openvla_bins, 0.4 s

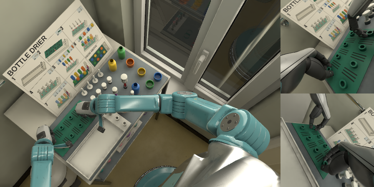R -226 95 1049, -1 36 93, -96 -26 9, 11, tips 15 33 124, 21 59 125, 4 59 125. L -369 187 1013, 0 36 93, 55 78 -30, 10, tips 15 -34 125, 22 -59 126, 4 -59 125. Base. Camera 1035, 1 -36 -93

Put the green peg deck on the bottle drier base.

130 122 112 128 128 128 0 129 128 127 127 128 127 128 128 128 130 123 111 128 128 128 0 128 128 128 128 128 128 128 128 128 128 128 128
